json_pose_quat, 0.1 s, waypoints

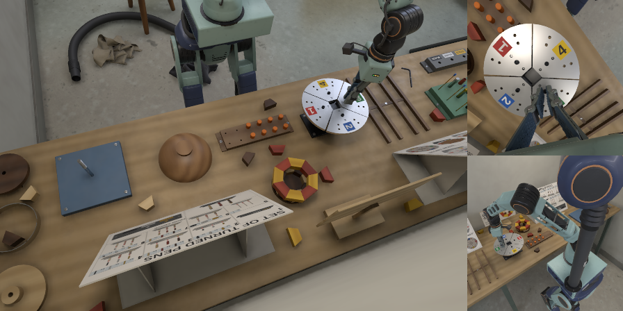R 449 291 943, 0 0 -100, -89 46 0, 8. Base. Camera 855 -318 1662, -40 22 -89, 34 94 8
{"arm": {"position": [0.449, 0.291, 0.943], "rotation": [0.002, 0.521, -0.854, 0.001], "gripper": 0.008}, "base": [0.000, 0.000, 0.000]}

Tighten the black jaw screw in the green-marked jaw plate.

{"arm": {"position": [0.449, 0.291, 0.945], "gripper": 0.020}}
